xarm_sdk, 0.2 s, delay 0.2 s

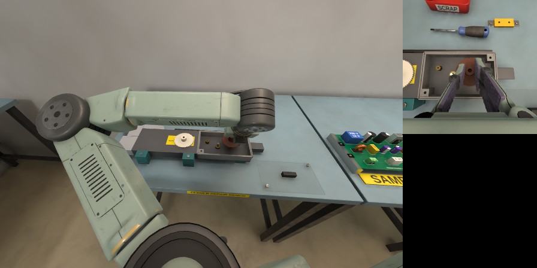R 553 -238 88, 53 -20 -82, -36 -93 0, 19. Base. Head -17 45. Camera 234 -24 458, 68 -21 -71, -29 -96 0
arm.set_servo_cartesian([552.8, -238.2, 87.7, -179.9, -34.8, -20.8])
arm.set_gripper_position(136)
base.move(0.0, 0.0, 0.0)
head.move(-17.0, 45.0)

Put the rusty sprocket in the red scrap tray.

arm.set_servo_cartesian([638.5, -248.6, 97.1, -179.9, -34.8, -21.6])
arm.set_gripper_position(0)
base.move(0.1, -0.1, 0.0)
